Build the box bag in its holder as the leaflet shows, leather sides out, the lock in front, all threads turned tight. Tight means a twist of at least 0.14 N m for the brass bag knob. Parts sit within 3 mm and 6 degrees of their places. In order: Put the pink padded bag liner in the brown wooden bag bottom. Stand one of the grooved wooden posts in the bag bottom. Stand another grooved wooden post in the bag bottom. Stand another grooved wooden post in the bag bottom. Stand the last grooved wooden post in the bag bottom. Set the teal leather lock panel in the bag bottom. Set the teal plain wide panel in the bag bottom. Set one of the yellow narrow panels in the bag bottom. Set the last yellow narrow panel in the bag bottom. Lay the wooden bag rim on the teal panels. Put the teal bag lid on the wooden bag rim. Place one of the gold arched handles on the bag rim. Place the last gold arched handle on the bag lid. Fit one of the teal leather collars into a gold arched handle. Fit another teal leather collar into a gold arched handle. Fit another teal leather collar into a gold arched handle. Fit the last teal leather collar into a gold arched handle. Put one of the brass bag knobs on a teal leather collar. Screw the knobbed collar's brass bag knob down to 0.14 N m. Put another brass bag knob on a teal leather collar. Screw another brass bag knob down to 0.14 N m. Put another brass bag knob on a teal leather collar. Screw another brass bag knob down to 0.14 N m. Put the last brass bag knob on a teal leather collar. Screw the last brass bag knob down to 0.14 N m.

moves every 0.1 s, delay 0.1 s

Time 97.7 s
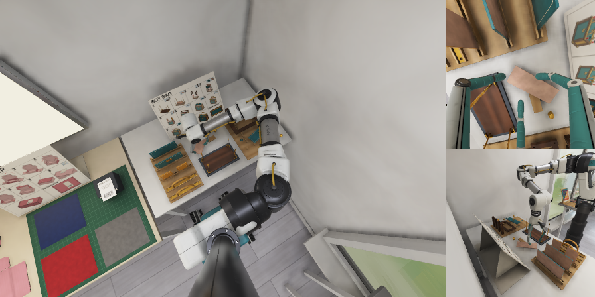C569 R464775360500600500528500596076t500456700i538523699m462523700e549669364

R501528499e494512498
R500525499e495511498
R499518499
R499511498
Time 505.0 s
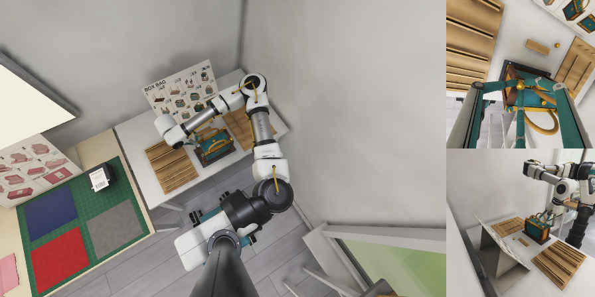C569 R467741351527595515590469531016t500486699i513507700m488507699e532648364

R500499498503511502500
R500499498509530505500e501499500
R500499498514549508500
R500498498517560509500
R499499499518563510500
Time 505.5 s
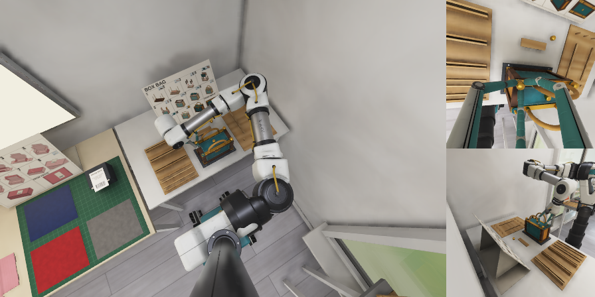C569 R467741351527595516596472504016t500485699i513507700m488508699e532648364

R499499499518564510500i493498497e502503500
R499499499518565510500t500505499i492498497m504495498
R500498499518565510500t500504499m502494498
R500500499519565510500i495498498m503494498e503504501
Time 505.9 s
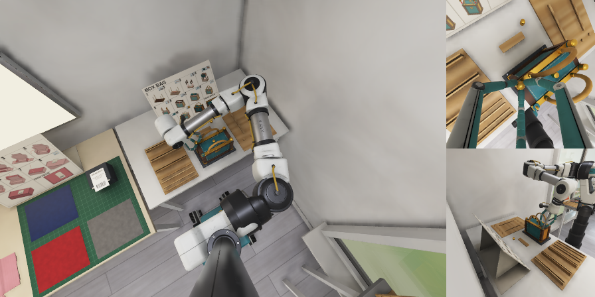C569 R467742351527595515574489434015t500486699i512507699m489508699e532651364

R500499499519564510500i494498498
R499499499519564510500i495499499
R499498499518564511500i494498499m503494499
R500499499518565511500i495498499e504503500
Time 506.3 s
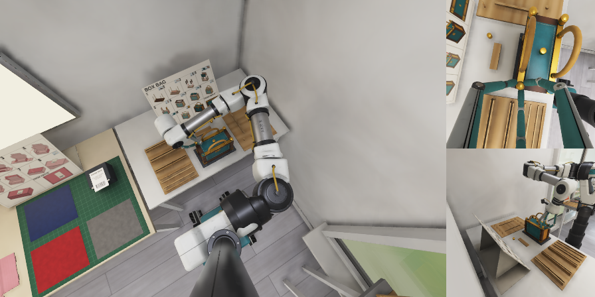C569 R467741351527595515510513401016t500485699i512507699m489508698e533650364

R500500499518565511500
R500499499518565510500m503494499
R500500499518565510500i497498499
R500500499518565510500e502505500
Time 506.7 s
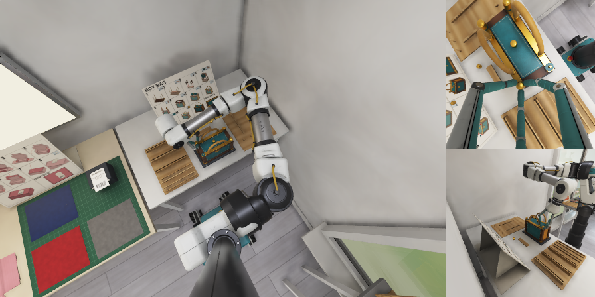C569 R467742351526595515440528425016t500485699i511507699m488508699e534653364

R500500499518565510500
R500499499519564510500t500505498m503493498
R500499498518564510500t500506498i495497498m505493497
R500499498518564510500i493497497m507495497e502505500
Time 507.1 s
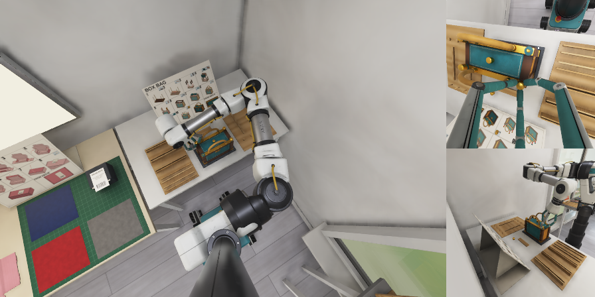C569 R467742351526595515404528493016t500486699i512506699m487505699e534655364

R499500498518565511500i491497497m508496497
R499500499519565510500t500504499i493500499m507495498
R500500499519565510500t500503499i494503499m505495498e502505500
R500499499518565510500
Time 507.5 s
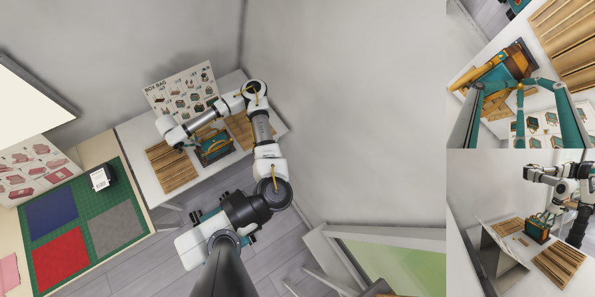C569 R467742351526595515424511564015t500486699i513504698m487507699e534657364

R500499499518564511500i494504499m506493497
R500499499518564511500
R500499498519564511500t500504499i495498499m505495498e502506500
R499500498519565510500t500505499i493497498m506495498
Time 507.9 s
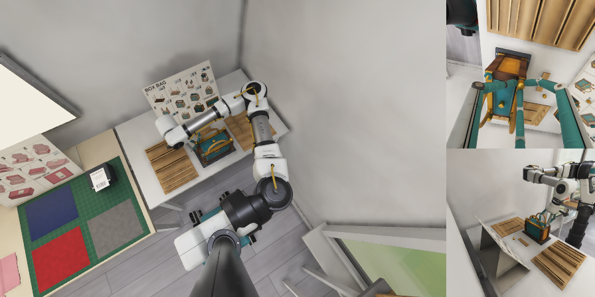C569 R467742351526595515487488598016t500486699i512508699m487506699e535659364

R499500498518565510500t500503499i494498498m505496498
R499500498515554509500t500504499m505494498
R499499499510534506500t500505498i493498498m505493497e502502500
Rt500504499i493500499m505493498
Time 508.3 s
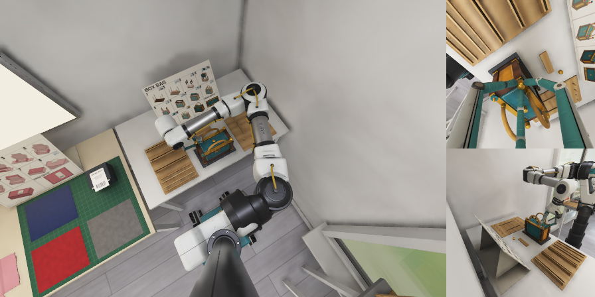C569 R467742351527595515557471577016t500486699i513507699m488508699e535660364

Rt500503500i493501499m505494498
hold
hold
R500500499499497499500t500503499i496500499m504496498
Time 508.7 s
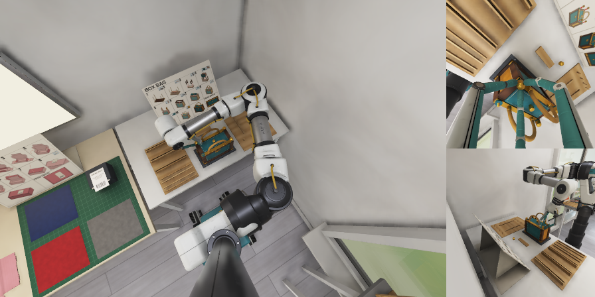C569 R467742351527595516567470568016t500485699i513507699m487507699e534660364

R500500499498494499500t500501500i499500500m501499500
R500500499497491498500t500499500i501500500m499500500
R500499499497487498500t500499500i501501500m499501500
R500499498493473496500t500498500i502501500m499501500
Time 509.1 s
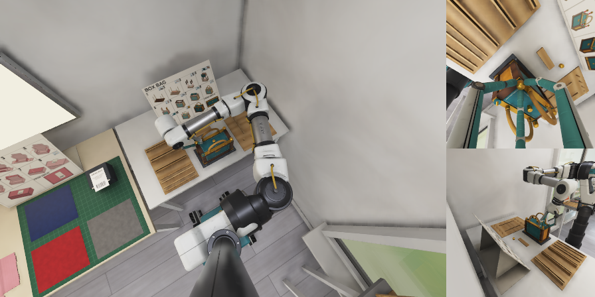C569 R467742351527595515562471573018t500484700i513507700m486507699e535660364

R500499498488456493500t500498500i502501500m498501500
R500499498484443491500t500498500i502501500e501494501
R500499499483438490500t500498500i502501500m498501500
R499499499482437489500
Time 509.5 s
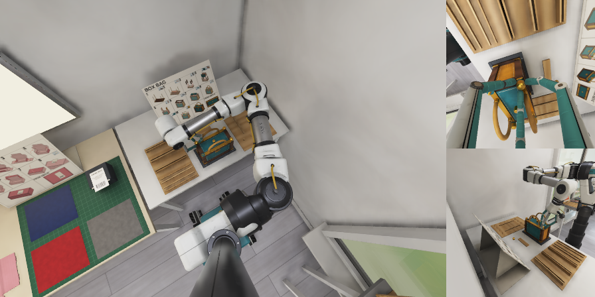C569 R467741351526595516517479596023t500482700i516509700m484509699e535659364

R500498499482436489500e501493500
R499498499482436489500
R499499499482436490500
R500500498482436490500
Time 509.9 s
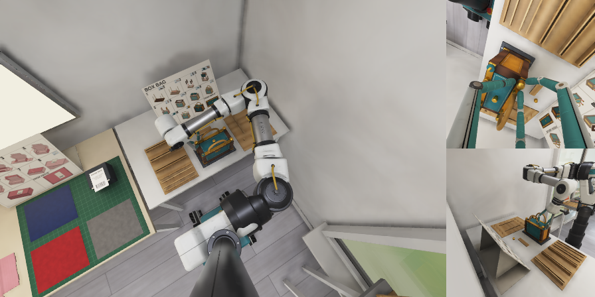C569 R467741351527595516446501584025t500481700i517509700m483509699e534656364

R500499499482436490500e502494500
R500499499482436490500
R500499499483439491500
R501499499486456498500
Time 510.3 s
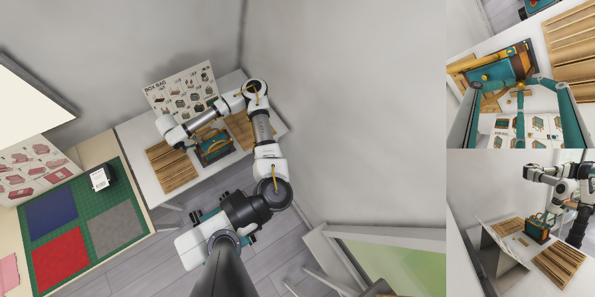C569 R467742351526595515406522524025t500481700i517509700m483509699e534655364

R502499500489476506500
R504498501491492513500
R504499501491498515500
R505500501491500516500
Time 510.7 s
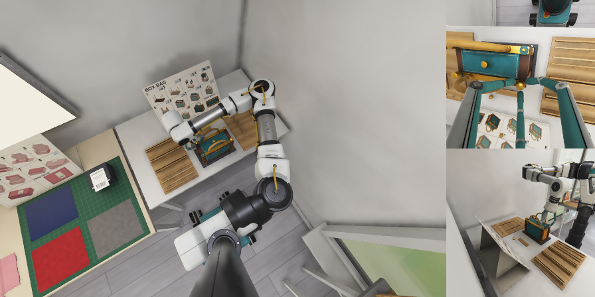C569 R467742351516598509402517493026t500481700i517509700m483509699e542656365

R504500501491500515500
R503500500494500511500
hold
R499498499
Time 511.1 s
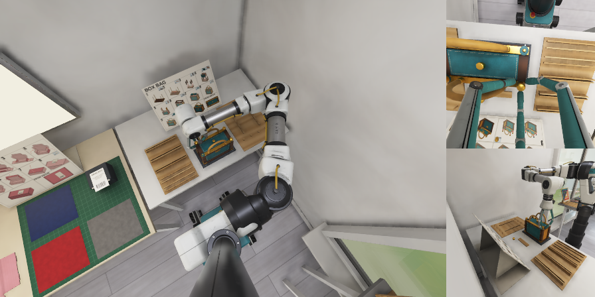C569 R467743351500600500400500492026t500481700i517509700m483509699e556658363

hold
hold
hold
Rt500505500i495498500m504498500
R499500499
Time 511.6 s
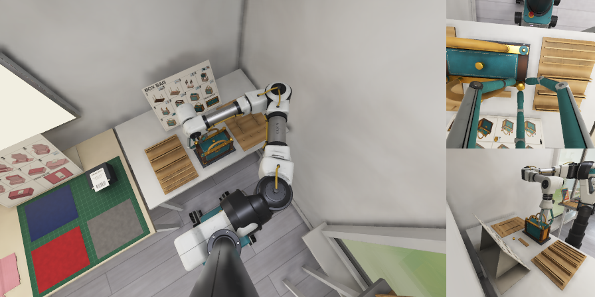C569 R467742351499600500400499492026t500481700i517509700m483509699e557659363

Rt500505500i496498500m504498500
Rt500505498i494496498m506497498
Rt500509497i489493496m511494496
Rt500508497i490495496m509495497
Rt500507497i491496496m507496497
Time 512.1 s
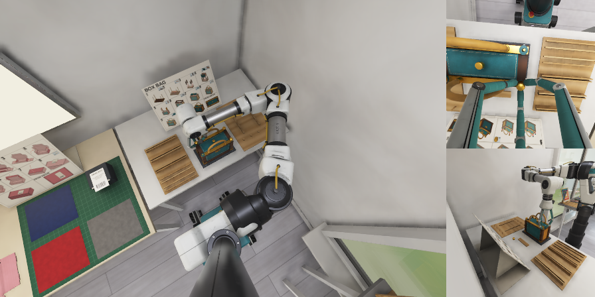C569 R467743351500600500400500492015t500486699i512507699m488507699e557659363

Rt500506498i492496497
hold
Rt500508498i489494496m509495497
Rt500509497m510494496
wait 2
R499499499500505500500
R499499499500509500500e502498500
R499499499500512500500
R499499499500513500500t500510497i486494495m512493496
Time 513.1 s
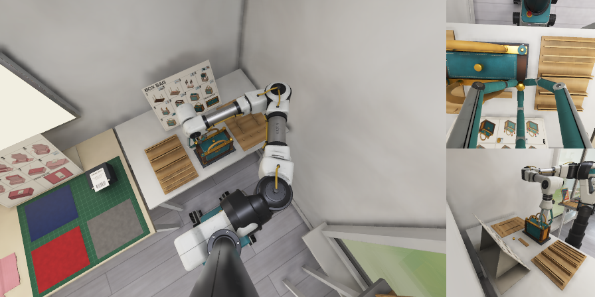C569 R467743351500600500400500498014t500486699i512506699m489507699e557659363

R499498499500514500500t500512497i484493494m513491495
R499498498500514500500t500512496i483493493
R499499498500514500500t500513496i481494493m514490494
R499499498500514500500t500511496i482495494m512490495
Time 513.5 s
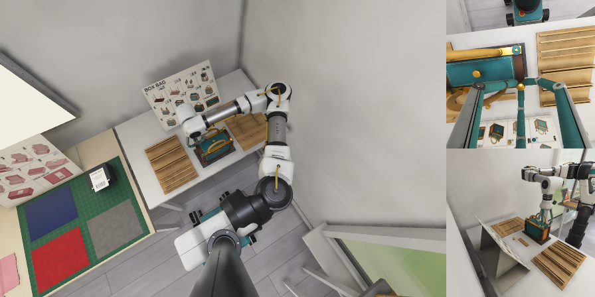C569 R467742351500600500401500513014t500487699i513505699m489507699e557658363

R499499498500514500500i483496494m511489495
R499499499500513500500t500510496i483497494m510489495
R499499499500511500500t500510497i484498495
R499498499500508500500i483498495
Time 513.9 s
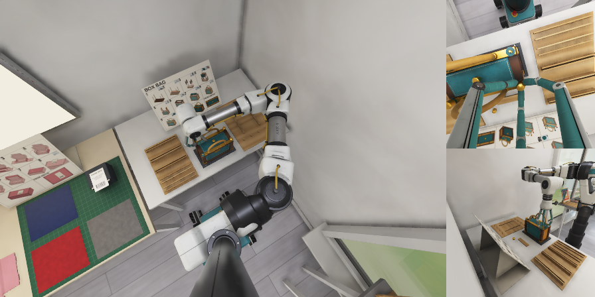C569 R466742351500600499404500528014t500486699i512505699m489507699e557659363

R500498499501506500500t500512496i482497494m512488494
R500499499501505500500
R500499499500505500500
R499499499500505500500i482498494m511487495
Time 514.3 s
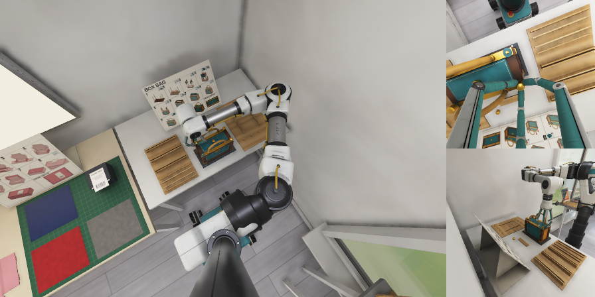C569 R466742351499600500406499535014t500486699i512505699m489507699e557659363

R499499499500505500500
R499499499500505500500
R500499499500505500500
R500499498500505500500t500511496i487492494m510487494
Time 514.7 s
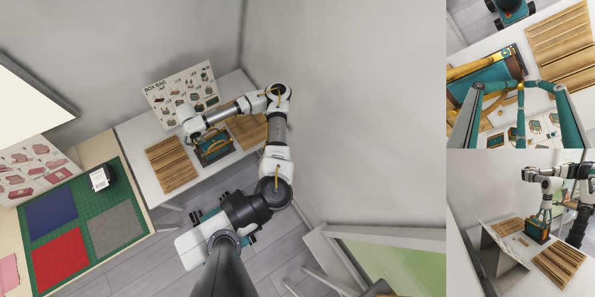C569 R466742351499600500408500540013t500486699i509509698m490507699e557659363

R500499498500505500500
R500499498500505500500i488492495m509487495
R500498498500507500500t500513496i487491495m510486494
R500498498500510500500t500514496i486491494m511485494
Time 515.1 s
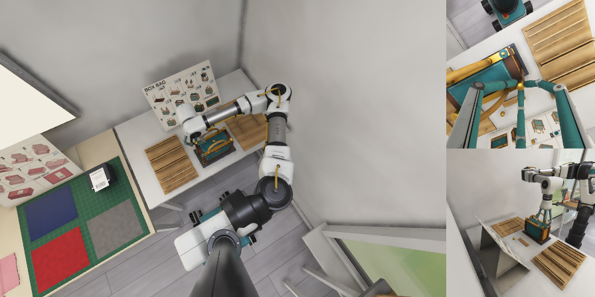C569 R467742351499600500411499545013t500486699i509508698m490507698e557659363

R500499498500510500500i486490494
R500499498500508500500t500513496m510485494e501497500
R500499498500506500500i486491494m509485494
R500499498500505500500
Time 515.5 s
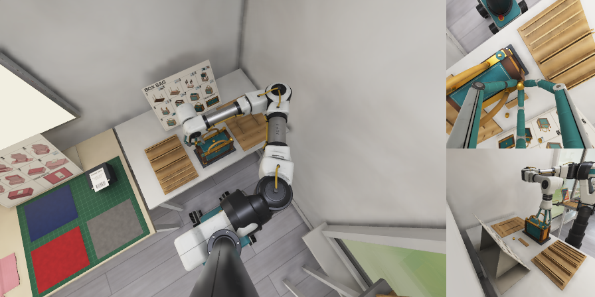C569 R467742351499600500416499554013t500485699i510508699m490507698e557659363

R500499498500505500500t500512496i487491495m508486495
R500499498500505500500
R500499498500505499500
R500499498500505499500
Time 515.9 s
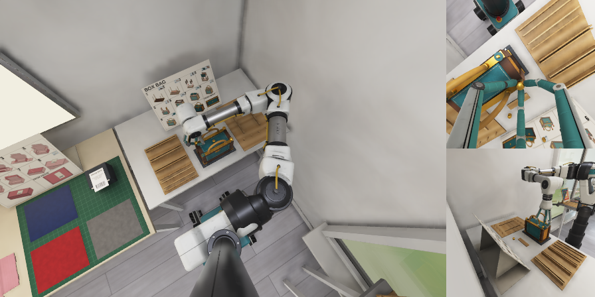C569 R467742351499600500419500559013t500485699i510507699m490507698e557658363

R500499498501505500500i488491495m507485495
R500499498501505500500
R500499498500505500500
R500499498500505500500
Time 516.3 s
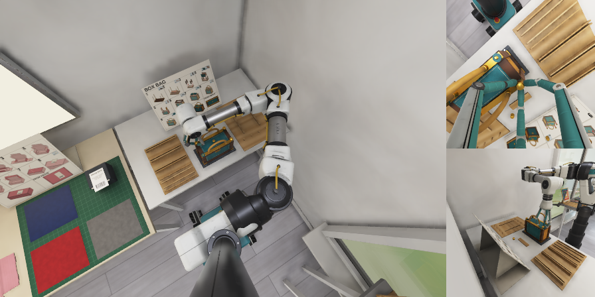C569 R467742351499600500422499563013t500485699i511507699m490506698e557658363

R499499499500508500500
R500499499500510500500
R500499498500510500500
R500499498500508500500
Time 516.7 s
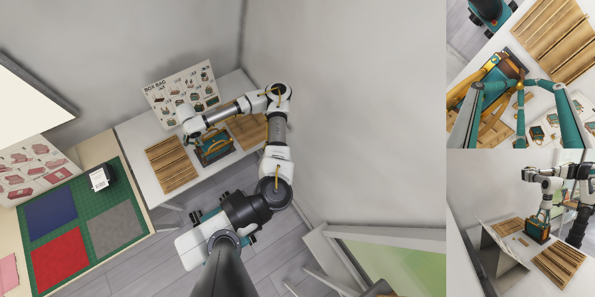C569 R467742351500600500428500569013t500485699i511506699m491506698e557659363

R499499498500506500500t500513496m505485496
R499499498500505500500
R499499498500505500500
R500499498500505500500
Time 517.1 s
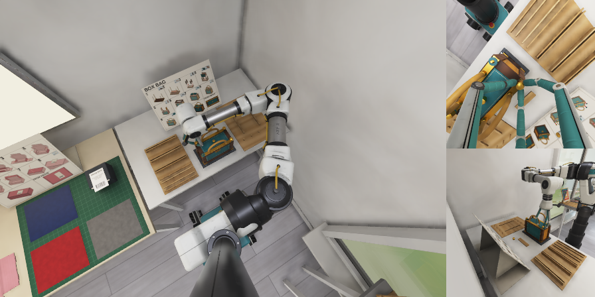C569 R467742351500600500433500574013t500485699i511506699m490506698e557659363

R500499498501505500500
R500499498501505500500
R499499498500505500500
R499499498500505500500i488492495m505486496
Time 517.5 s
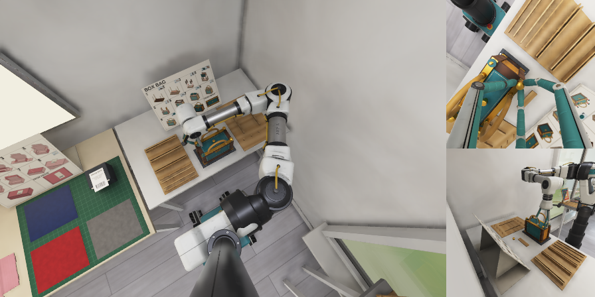C569 R467742351500600500437499578013t500485699i511506699m490506699e557659363

R499499498500505500500
R499499498500505500500t501513496
R499499498500505500500t501513496
R499499498500505500500
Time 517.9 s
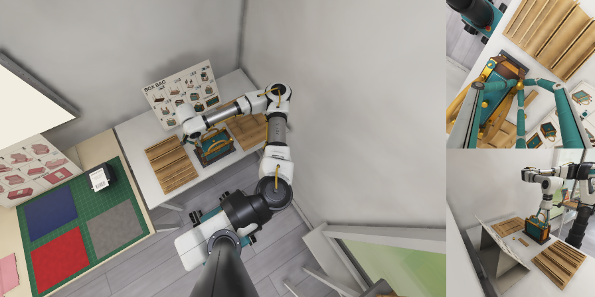C569 R467742351500600500441500581014t500485699i512505699m490506699e557659363

R499499498500505500500
R499499499500505500500t501512496i487490494m510498496
R499499499500505500500i487490495m510499497
R499499499500506500500t501511497i487490495m509500497
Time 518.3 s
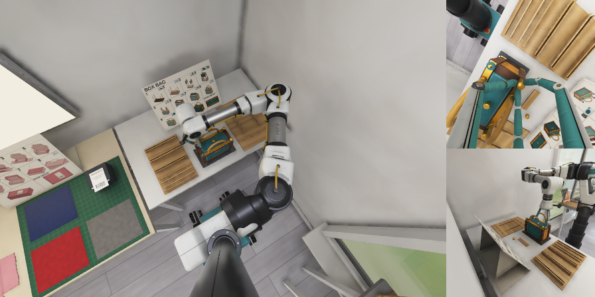C569 R467742351500600500445500584014t500486699i513506699m488500698e557660363

R499498499501508500500
R499499499501511500500t501511496i486490494m510499497
R498499499500513500500
R498499499500513500500t501510497i486491495m509500498
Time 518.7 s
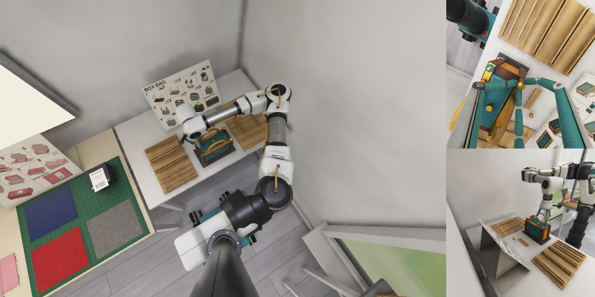C569 R467742351500600500454500589014t500487699i514505699m489502698e557660363

R498498499500509500500t501510497m509499497
Rt501510497i484492494m510498497
Rt501510497m509498497
hold
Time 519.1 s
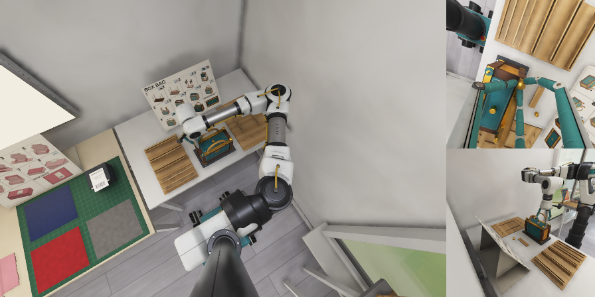C569 R467742351500600500462500593014t500487699i515505699m490504698e557660363

hold
R499499499t501509497i484493494m508498497
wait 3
R499499499
hold
Rt501509497i483494494m508499497
hold
R499499499500499500500t501506498i488496496m506499498
R498499499500497500500t500501500i497498499m502499500
R498499500500494500500t500499500i501500500m499500500
R498499500501492500500t500498500i501500500
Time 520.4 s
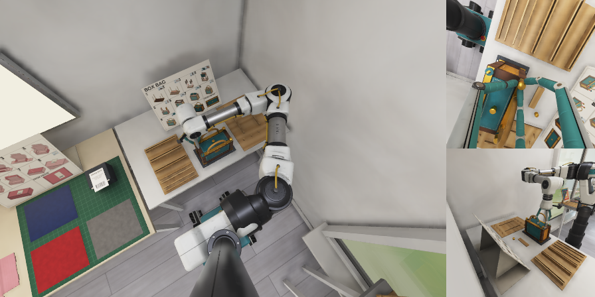C569 R467742351500600500461500592015t500487699i515506699m489505698e557660363

R498499499501486500500t500498500i502501500m499501500
R499498499501470500500t500498500i502501500m498501500
R499498499500453500500m498501500
R500499499500440500500e503495500
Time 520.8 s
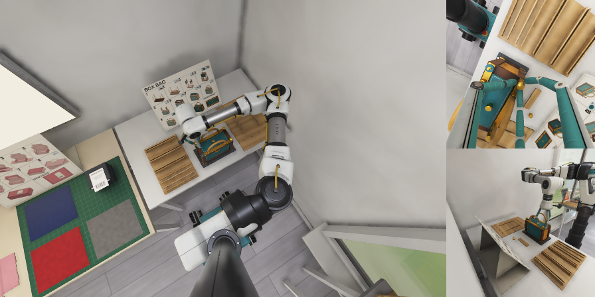C569 R466742351500600500447499585020t500483699i517507700m487505698e557660363

R500499499500435500500t500499500i500501500m498502500
R500499498500433500500i499502500m498503501
R500499498500438500500t500499500m498503501
R500499498500457500500
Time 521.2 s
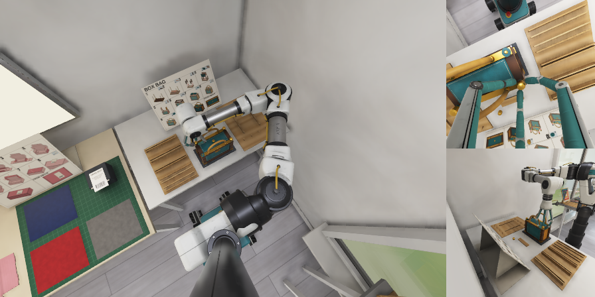C569 R467741351499600500405499530023t500482699i517508700m485508699e557658363

R500499499500477500500t500499500
hold
hold
hold
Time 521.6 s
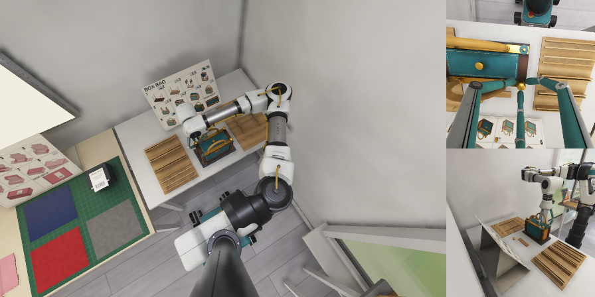C569 R467741351499600500400499492025t500481699i517509700m484509699e557658363

hold
R499498498
R498498497e500496500
hold
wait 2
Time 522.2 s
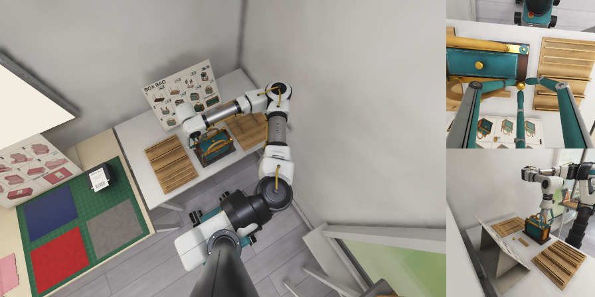C569 R466741351499600500400499492025t500481699i517509700m484509699e557657363

hold
Rt500501500i497499500m502499500
Rt500504500i495498500m504498500
Ri495498500m504498500
Rt500504500
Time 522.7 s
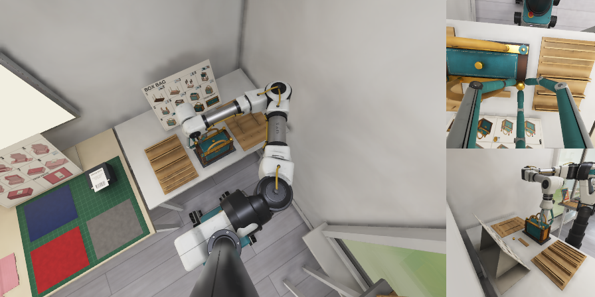C569 R466741351499600500400499492021t500483699i514508700m486508699e557657363

Rt500502499i495497498m504498498
Rt500506498i489494496m510494496
Rt500510497i485491494m514492495
Rt500510497
Rt500509497i487492494m512493495
Rt500508497i488492495m511493496
Rt500507497i489493495m510493496
hold
Rt500508498
Rt500509497i487491494m512492495
Rt500510497i486491494m513492494
hold
Ri487491494
R500498499500503500500
R500498499500506500500
